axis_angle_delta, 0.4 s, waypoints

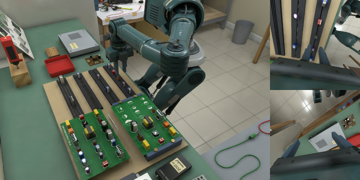R 401 -229 218, 0 0 -100, 0 100 0, 110. L 317 252 88, 0 0 -100, -94 -35 0, 27. Base. Camera 371 1035 656, -12 -74 -66, -99 15 0

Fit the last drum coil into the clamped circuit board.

right position: 0.0 0.0 0.0
left position: 1.1 -2.4 -0.9; rotation: -0.11 -0.71 0.69 0.7
base: 0.0 0.0 0.0
